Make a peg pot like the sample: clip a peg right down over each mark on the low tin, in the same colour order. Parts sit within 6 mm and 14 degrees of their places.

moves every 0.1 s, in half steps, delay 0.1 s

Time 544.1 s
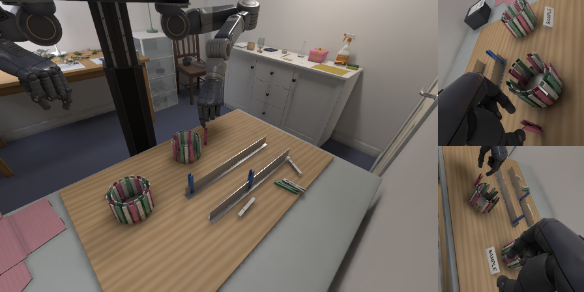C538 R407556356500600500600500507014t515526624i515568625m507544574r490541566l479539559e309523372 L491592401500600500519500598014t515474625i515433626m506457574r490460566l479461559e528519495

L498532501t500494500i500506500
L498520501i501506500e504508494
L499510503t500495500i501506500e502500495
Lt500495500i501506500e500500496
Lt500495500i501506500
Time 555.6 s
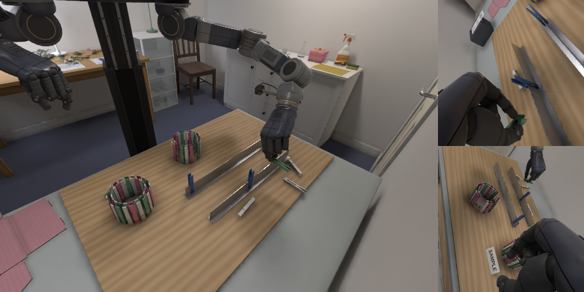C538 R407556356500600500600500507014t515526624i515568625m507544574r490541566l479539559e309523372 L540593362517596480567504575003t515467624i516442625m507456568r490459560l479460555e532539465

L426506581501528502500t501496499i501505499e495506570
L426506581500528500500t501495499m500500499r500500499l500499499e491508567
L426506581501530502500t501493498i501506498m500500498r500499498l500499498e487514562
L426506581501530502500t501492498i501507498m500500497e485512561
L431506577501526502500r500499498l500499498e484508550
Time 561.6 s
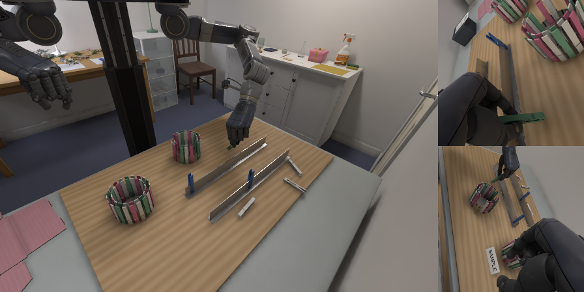C538 R407556356500600500600500507014t515526624i515568625m507544574r490541566l479539559e309523372 L517602388514598488550504587000t515463624i516444626m507455563r490458556l478459551e529536492

L483496507488480477500
L483496505488482477500
L483496507489480474500e480576519
L487496505491478473500e472602516
L489494505493478473500
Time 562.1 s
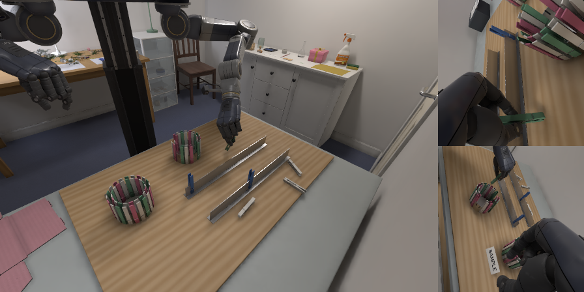C538 R407556356500600500600500507014t515526624i515568625m507544574r490541566l479539559e309523372 L514602389536592482536504593000t515463624i516444626m507455563r490458556l478459551e527540496

L489494505492478471500
L488496503493480473500
L490496502495482474500
L491496504498486479500
L493496503498490486500
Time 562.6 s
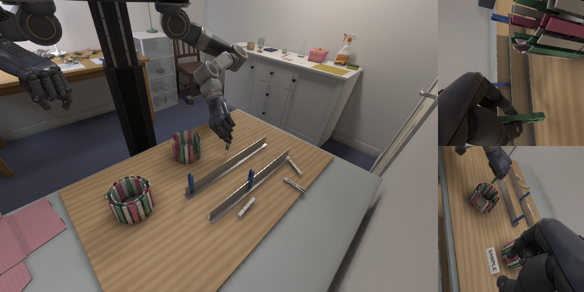C538 R407556356500600500600500507014t515526624i515568625m507544574r490541566l479539559e309522372 L512600390560578486517504598000t515463624i516444626m507455563r490458556l478459551e519563493

L497498503499494492500
hold
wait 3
L501500502
hold
hold
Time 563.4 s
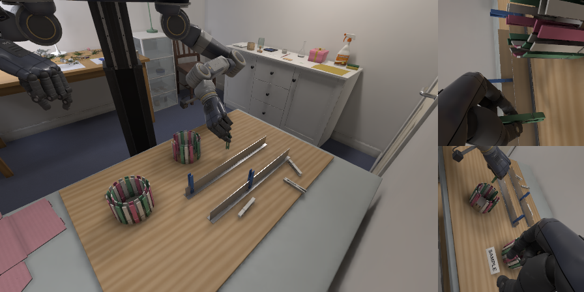C538 R407556356500600500600500507014t515526624i515568625m507544574r490541566l479539559e309523372 L511600390566574488513504599000t515463624i516444626m507455563r490458556l478459551e517566491

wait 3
L502500504492500501500
L501502506486500502500
L499508507
L497514503
L498516501
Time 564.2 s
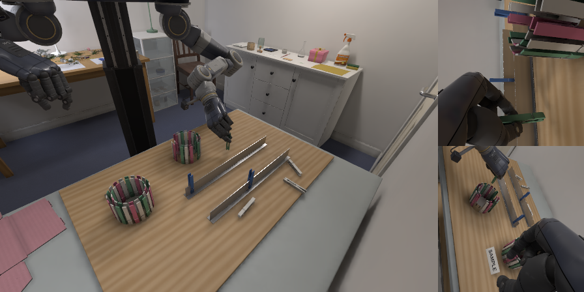C538 R407556356500600500600500507014t515526624i515568625m507544574r490541566l479539559e309523372 L511600391566574484513510599000t515463624i516444626m507455563r490458556l478459551e515568496

L500510500
L501506502
hold
L499502503
Lt501492498i501508498
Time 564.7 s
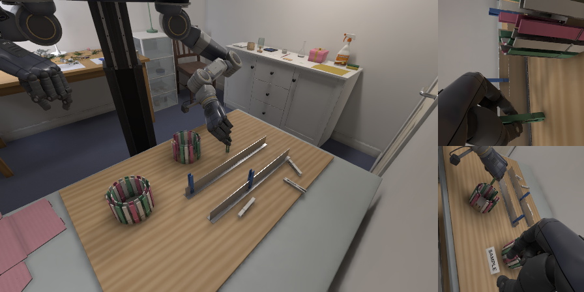C538 R407556356500600500600500507014t515526624i515568625m507544574r490541566l479539559e309523372 L511603391566574484513510599000t515463624i516444626m507455563r490458556l478459551e514569496

Lt500497499i500503499
Lt500501500i500499500
Lt501502500i500498500
Lt501503500i500497500
Lt500504500i499496500
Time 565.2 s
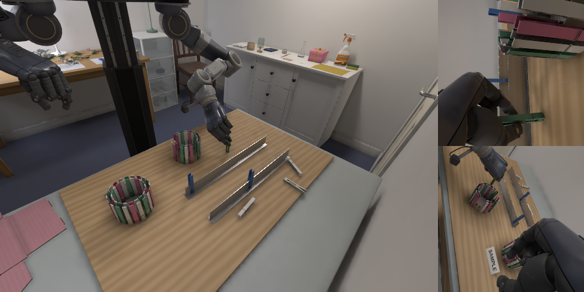C538 R407556356500600500600500507014t515526624i515568625m507544574r490541566l479539559e309523372 L511604391566574484513510599001t515465624i516442626m507455563r490458556l478459551e514569496

Lt500511500i499489499m500501505r500500503l500500503
Lt500511500i499489499m500501504r500501504l500501503
Lm500501508r500502507l501502506
hold
Lm500499504r500501505l500500503
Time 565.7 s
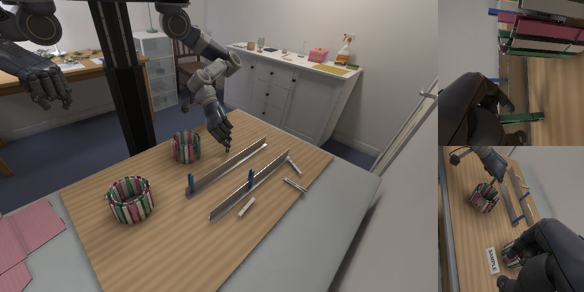C538 R407556356500600500600500507014t515526624i515568625m507544574r490541566l479539559e309523372 L511604391566574484513510599018t515476624i515430625m507457568r490459561l478460555e514569496

Lm500500502r500500502l500500502
L499496503m500500502r500500502
L493490503
L487486505t500496500i500503500m499500502l500500501
L481480506m499500501
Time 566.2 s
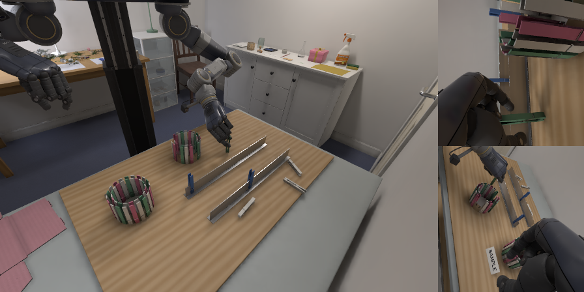C538 R407556356500600500600500507014t515526624i515568625m507544574r490541566l479539559e309523372 L511603391566574484513510599020t515478624i515428625m507457573r490460566l479461559e514569496

L481476506t500492499i501507499m500500498r500500498l500500498
L489474505t500499500i500501500m500499500r500499500l501500500
L496470502t500496499i500504499m500499500r500500499l501500500
L499458503t500502501i500500501m500500502r500500501l500500501
L499450503t500498500i500502500m500500501
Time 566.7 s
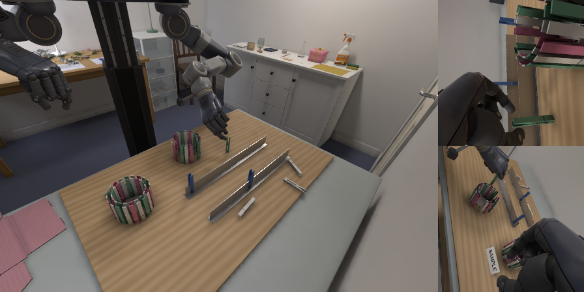C538 R407556356500600500600500507014t515526624i515568625m507544574r490541566l479539559e309523372 L507595392566574484513510599011t515471624i515433625m506456573r490460565l479461559e516568494

L501454502499506503500t500503500i500499500
L501466502501512506500t500502500i500499500
L503482503504518509500
L503494503505524511500
L505498502505530513500
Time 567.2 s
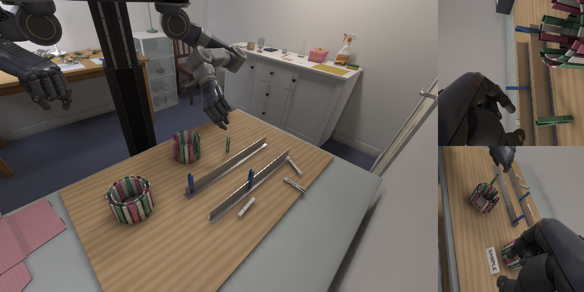C538 R407556356500600500600500507014t515526624i515568625m507544574r490541566l479539559e309523372 L508586392561577480521509597014t515473624i515432625m506456574r490460566l478461559e519561495

L506498504505532513500e521406534
L506498504508532514500
L503500503508534514500
L503498501508532514500
L504498500509528511500
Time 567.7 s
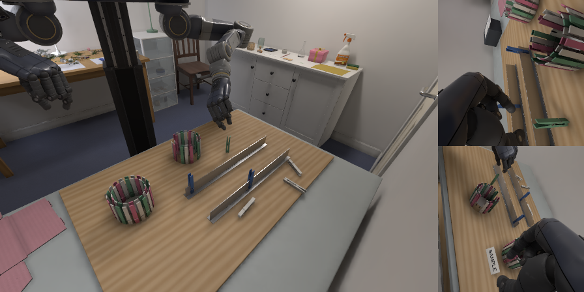C538 R407556356500600500600500507014t515526624i515568625m507544574r490541566l479539559e309523372 L509587392541585469551507586014t515474624i515432625m506456574r490460566l478461559e526528502

L506498499509528511500e506452489
L506498499509530511500
L503496501512534512500
L501496502513534510500
L500498500513534510500
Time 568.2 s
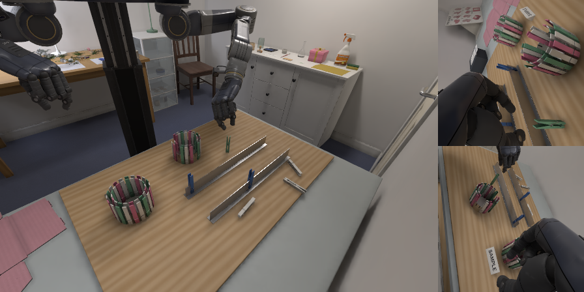C538 R407556356500600500600500507014t515526624i515568625m507544574r490541566l479539559e309523372 L510586391525591468570505571014t515474624i515432625m506456574r490460566l478461559e527525499

L502500499513534510500e514520461
L502498499514534507500
L504498498515534505500
L504498498515532505500
L504500498515532505500
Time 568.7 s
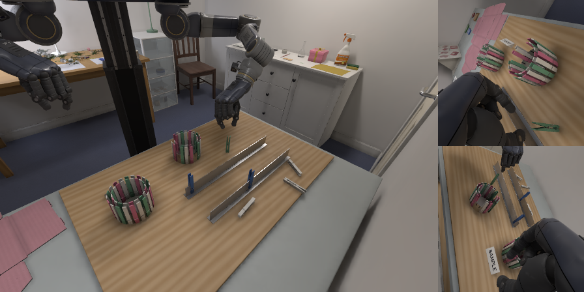C538 R407556356500600500600500507014t515526624i515568625m507544574r490541566l479539559e309522372 L510586391508597476590504543014t515474624i515432625m506456574r490460566l478461559e531531486

L502498499514532503500e512490436
L501498497516532502500
L501498497515532500500
L504498498515532500500
L502500499514532498500e501488435
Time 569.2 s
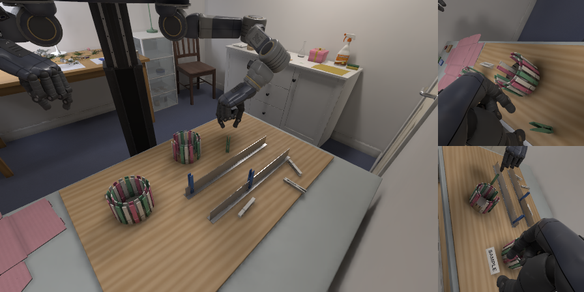C538 R407556356500600500600500507014t515526624i515568625m507544574r490541566l479539559e309523372 L511586391500599489599502513014t515474624i515432625m506456574r490460566l478461559e533529470

L502500499514530498500
L500498500512522497500
L500498500507516497500
L500498500504510498500
hold
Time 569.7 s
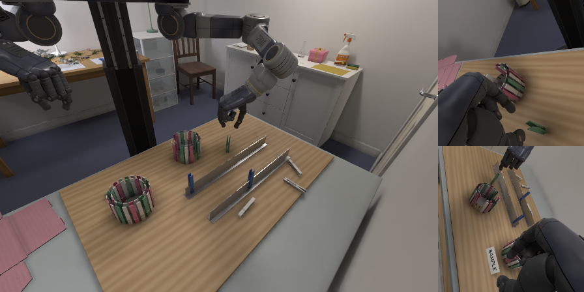C538 R407556356500600500600500507014t515526624i515568625m507544574r490541566l479539559e309523372 L512586390500600499600500492014t515474624i515432625m506456574r490460566l478461559e533527460

hold
L497520503
L497538503e499514494
L499544503
L499542503t500496500i499503500
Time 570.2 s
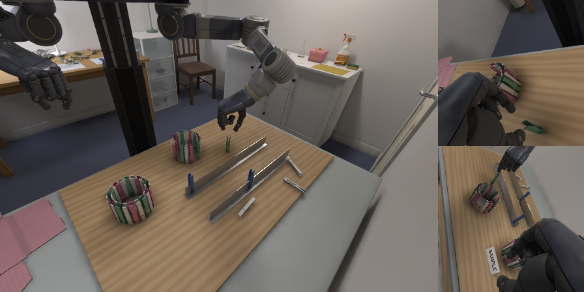C538 R407556356500600500600500507014t515526624i515568625m507544574r490541566l479539559e309523372 L511590390500600500600500491014t515474624i515432625m506456574r490460566l478461559e532528459

L498532501t500495500i500504500
L499520503t500495500i500504500
L499510503t500496500i500505500
Lt500496500i500505500
Lt500496500i501505500
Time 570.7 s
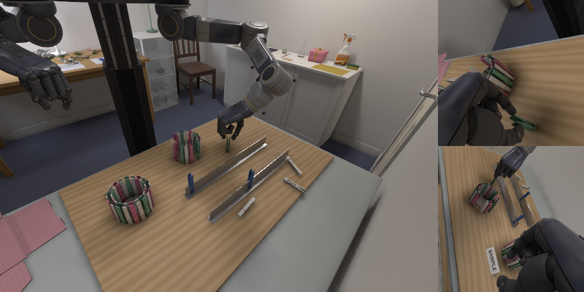C538 R407556356500600500600500507014t515526624i515568625m507544574r490541566l479539559e309523372 L512598391500600500600500491007t515468624i515437625m506456574r490460566l478461559e532533458

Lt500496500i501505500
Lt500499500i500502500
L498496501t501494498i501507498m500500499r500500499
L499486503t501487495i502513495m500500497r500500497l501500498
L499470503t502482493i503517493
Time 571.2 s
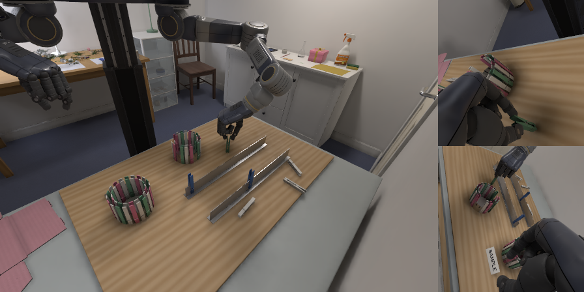C538 R407556356500600500600500507014t515526624i515568625m507544574r490541566l479539559e309523372 L512598390500600500600500491002t515465625i516441626m506456574r490460566l478461559e532533458

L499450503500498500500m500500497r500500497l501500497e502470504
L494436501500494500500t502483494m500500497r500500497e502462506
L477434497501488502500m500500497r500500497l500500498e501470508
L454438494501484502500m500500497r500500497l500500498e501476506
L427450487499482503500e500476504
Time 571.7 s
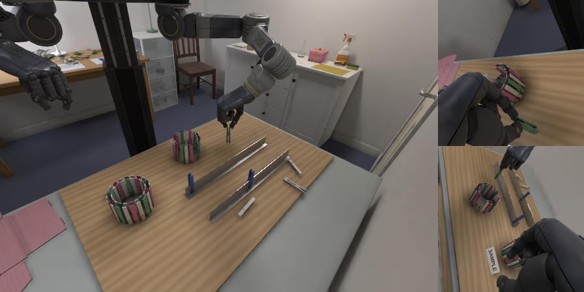C538 R407556356500600500600500507014t515526624i515568625m507544574r490541566l479539559e309523372 L509585390499600500600501496000t515463624i516443625m506456569r490460561l479461556e533526460

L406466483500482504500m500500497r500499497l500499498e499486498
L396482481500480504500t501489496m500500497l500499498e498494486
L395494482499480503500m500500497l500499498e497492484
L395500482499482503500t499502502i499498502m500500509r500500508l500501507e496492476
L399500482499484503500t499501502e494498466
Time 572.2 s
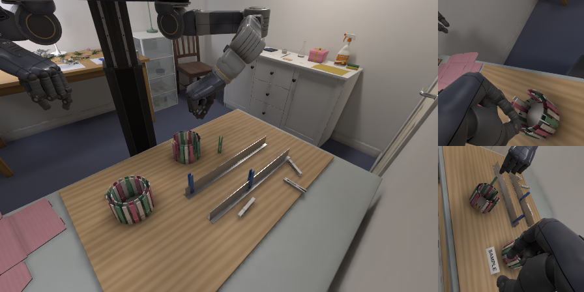C538 R407556356500600500600500507014t515526624i515568625m507544574r490541566l479539559e309522372 L485577385497600500599503513000t516458622i517448623m506456565r490459557l479459552e532521459

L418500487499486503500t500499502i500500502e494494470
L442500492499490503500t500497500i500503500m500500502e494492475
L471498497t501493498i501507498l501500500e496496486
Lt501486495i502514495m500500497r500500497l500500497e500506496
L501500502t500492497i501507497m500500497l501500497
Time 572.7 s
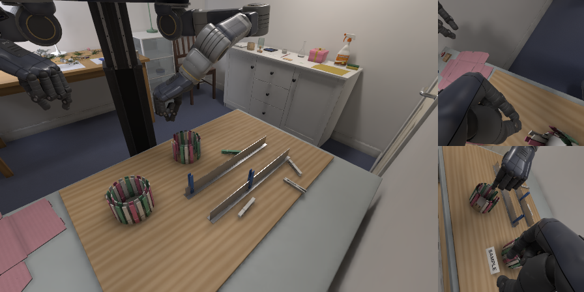C538 R407556356500600500600500507014t515526624i515568625m507544574r490541566l479539559e309522372 L465577382496600499597504524000t515458624i516447626m506456574r490459566l479461560e531519452

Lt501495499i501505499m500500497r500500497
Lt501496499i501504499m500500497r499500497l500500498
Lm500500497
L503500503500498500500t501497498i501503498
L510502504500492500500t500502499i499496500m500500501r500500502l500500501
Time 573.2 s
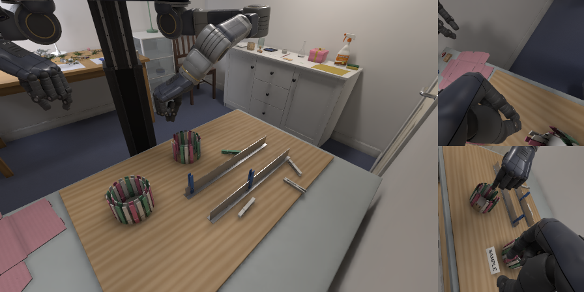C538 R407556356500600500600500507014t515526624i515568625m507544574r490541566l479539559e309522372 L465577382495600499597505524000t515459625i517448626m506456569r490459561l479461556e531520452

L520504507497484499500t500509499i498486501m500500505r500499503l501501502
L530508509496476500500t500511500i498485501m500500506r500499504l501501503
L539510510495470498500t500509500i499490499r500500502l500500502
L541510511497466497500r500500502e505486552
R499500503 L543512510497464497500r500501501l500500501e501482549
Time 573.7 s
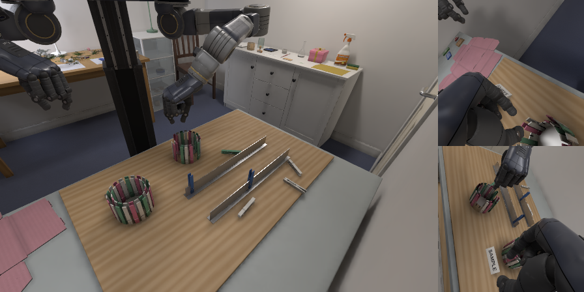C538 R407556356500600500600500507014t515526624i515568625m507544574r490541566l479539559e309522372 L472579383496600496591505541009t515470624i515436626m506456574r490459565l479461558e533520461

L545512509495462498500r500501501e498482553
L545512509495462498500e496480547
L545512509496464495500
L545510509496464495500
L545512509497464497500
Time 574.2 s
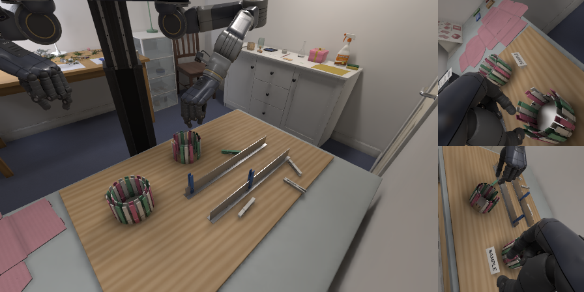C538 R407556356500600500600500507014t515526624i515568625m507544574r490541566l479539559e309522372 L485582384501600492572505570011t515471624i515435626m506456575r490460566l478461559e532514475

L543512510497464497500e492482527
L543512510498462494500e493480525
L544510507498462494500e494490518
L543510508498464494500t500499500e497504519
L543512508498464494500e499508518
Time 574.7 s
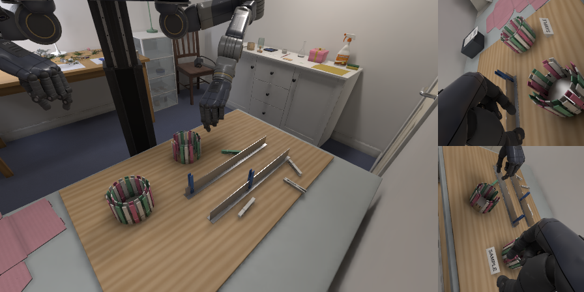C538 R407556356500600500600500507014t515526624i515568625m507544574r490541566l479539559e309522372 L498586386508599491543505590011t515471624i515435626m506456575r490460566l478461559e530509483

L544512507498462496500e499506513
L543518508498466496500
L535532507498472496500
L528542505500476496500
L526546504500476496500
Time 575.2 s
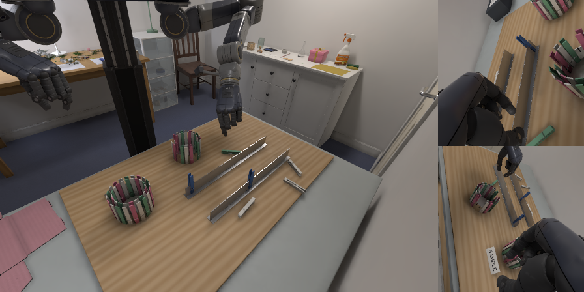C538 R407556356500600500600500507014t515526624i515568625m507544574r490541566l479539559e309522372 L510592388515599493511505599010t515470624i515435626m506456575r490460566l478461559e531517487

L521536504498480496500
L510518504
hold
L498498501
hold
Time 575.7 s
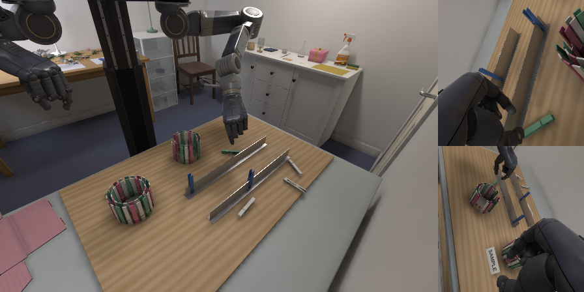C538 R407556356500600500600500507014t515526624i515568625m507544574r490541566l479539559e309522372 L514599389517598495500506600010t515470624i515435626m506456575r490460566l478461559e531525488

hold
L499534503502504499500
L499564503502508499500e502536488
L498560501
L501540502500502500500
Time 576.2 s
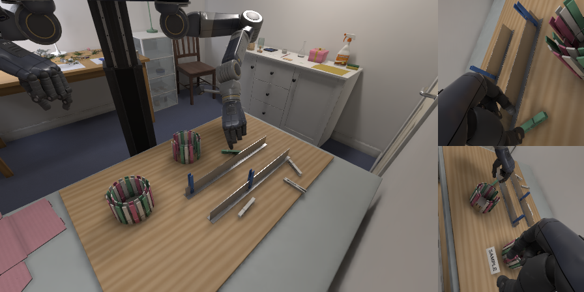C538 R407556356500600500600500507014t515526624i515568625m507544574r490541566l479539559e309522372 L514608389517598495503504600010t515470624i515435626m506456575r490460566l478461559e531531487

L499524503
L499514503
hold
hold
Lt501497500i500504500
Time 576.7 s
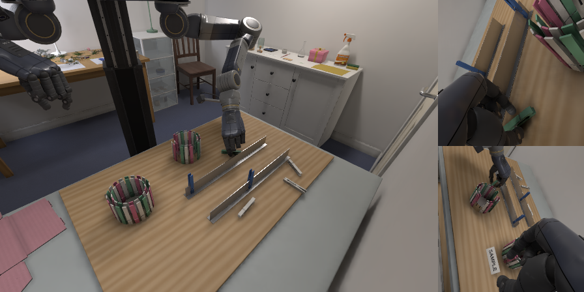C538 R407556356500600500600500507014t515526624i515568625m507544574r490541566l479539559e309522372 L514612389517598495504504600009t514470624i515435626m506456575r490460566l479461559e531534487

hold
Lt501496500i500505500
Lt501496500i501505500
L500506500t501495500i501505500
Lt501495500i501505500
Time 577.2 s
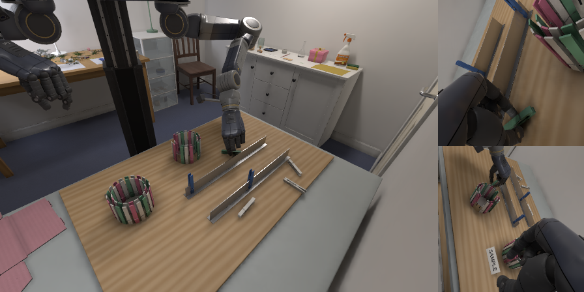C538 R407556356500600500600500507014t515526624i515568625m507544574r490541566l479539559e309522372 L514612389517598495504504600005t514469625i516442626m506456575r490460566l479461559e531534486

Lt501494500i500505500
Lt501493499i500506499
Lt501491499
Lt502493498m500500499
Lt502490497i501509497m500500497r500499498l500499498
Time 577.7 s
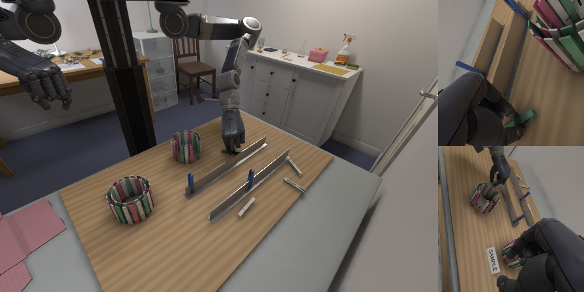C538 R407556356500600500600500507014t515526624i515568625m507544574r490541566l479539559e309522372 L514612389517598495504504600001t513467625i516446626m506456575r490460566l479461559e531534486

L503506501t503489497r500500497l501500497
Li502510497m500500497r500500497l501499497
L501502502m500500497r500500497l501499497
L500500504t502489497m500500497r500500497
L498494505
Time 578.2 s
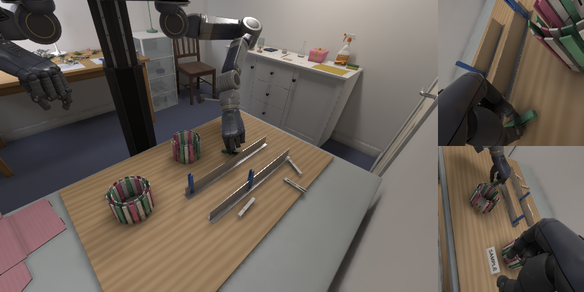C538 R407556356500600500600500507014t515526624i515568625m507544574r490541566l479539559e309522372 L514612389517598495504504600000t514466625i517447626m506456570r490460562l479460556e531534486

L496490506m500500497r500499497l500500498
L497488508t502492498i500507497m500500497
L494488516t502493498i500506498l500499499
L480492550500496500500r500499500
L467498577500492500500m500500501r500500501l500500501
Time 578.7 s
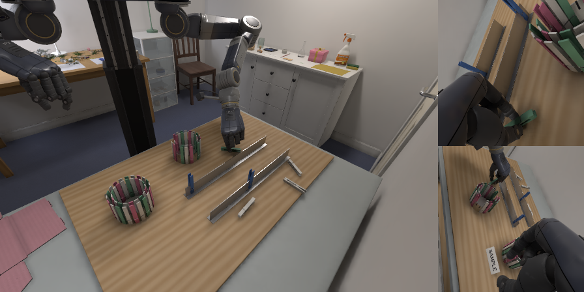C538 R407556356500600500600500507014t515526624i515568625m507544574r490541566l479539559e309522372 L513610392517598495503504600000t514466625i516446626m507456566r490459558l479459553e529534493

L474506557t501494499
L490512522
L499512503
L501508497t501495499i501505499
Lt500498499i500502499
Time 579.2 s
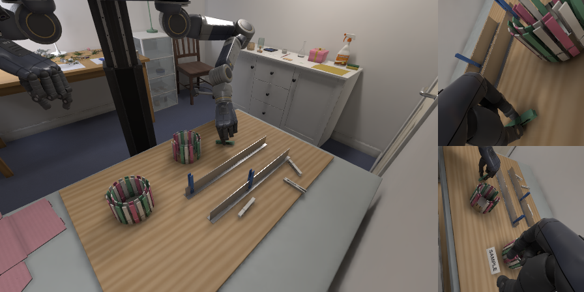C538 R407556356500600500600500507014t515526624i515568625m507544574r490541566l479539559e309522372 L508612402517598495500505600000t514466625i516446626m507456567r490459560l478460554e525538500

L499502503t500501500i500499500
Lt501502500i500497500
Lt501503500i499495500
Lt501504500i499493501
Lt501508500i498485499m500500503r500500502l500500502
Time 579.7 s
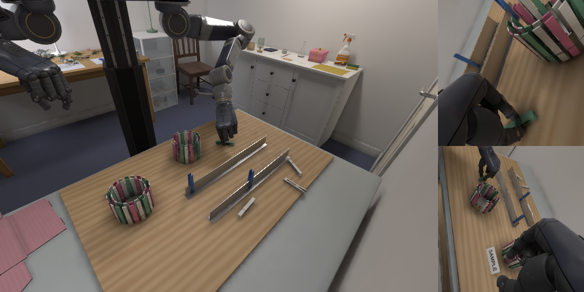C538 R407556356500600500600500507014t515526624i515568625m507544574r490541566l479539559e309522372 L508612401517598496500504600002t513469625i516447626m507456567r490459560l478460554e525538500

Lt502508500i498484498m500500505
Lt502507499i499493498m500500505r500500502
Lt503505500i500499500m500501503r500500502l500500502
Lt502503500i500503501m500500502r500500502
Li500502500r500500502l500500502
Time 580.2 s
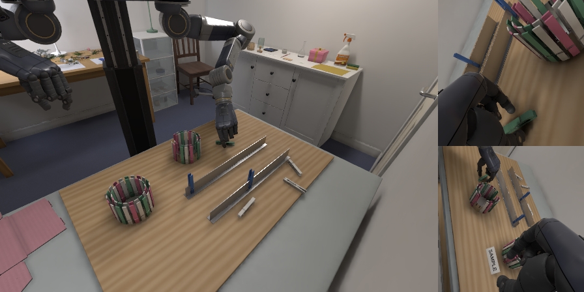C538 R407556356500600500600500507014t515526624i515568625m507544574r490541566l479539559e309522372 L508612401517598496500504600015t514475624i515433625m507457573r490459562l478460556e525538500

Lr500500502
Lt502502501
Lt502501501r500500502
Lr500501501l501501501
Lr500501501
Lt502501500
Lt502500500
hold
Lt502500501
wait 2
Lt502500500
hold
L500494500
L498486501t502499500e506482498
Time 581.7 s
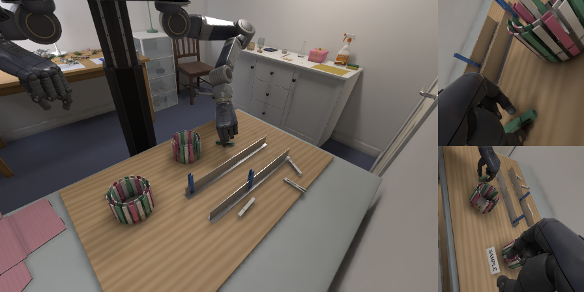C538 R407556356500600500600500507014t515526624i515568625m507544574r490541566l479539559e309522372 L509612401517598496500504600014t516474625i515435625m507456574r490460566l479461559e526537500

L501486502498500505500t500498500
L503490503498500512500t499496500
L508492503500500520500
L507492501500500526500
L504494500501500523500t499500500
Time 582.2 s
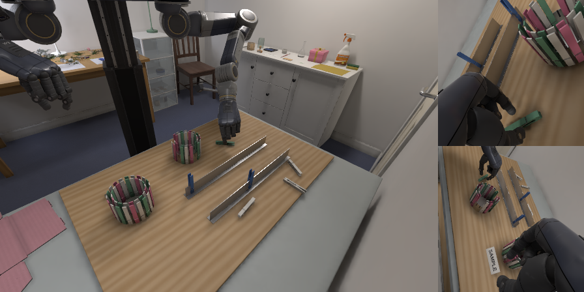C538 R407556356500600500600500507014t515526624i515568625m507544574r490541566l479539559e309522372 L509609402503600496499504600010t516471625i515435625m507456574r490460566l479461559e528524497

L506494499499500518500e509414450
L510494502500498515500e504438464
L508492503500498515500e499480492
L507494501500498520500e496534526
L509492501499500529500e490584552
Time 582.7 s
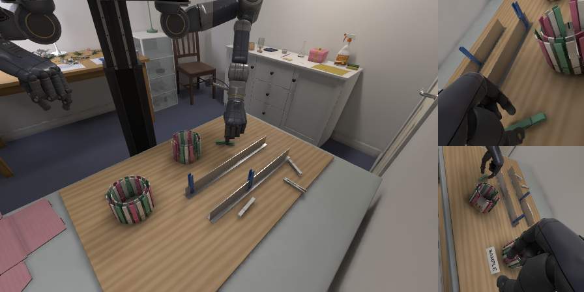C538 R407556356500600500600500507014t515526624i515568625m507544574r490541566l479539559e309522372 L511608401489599496498504600010t515471625i515435625m507456574r490460566l479461559e529512491

L507490501500502535500
L510488502498502536500
L510490502497500534500
L509492501498500531500
L507494501500500526500
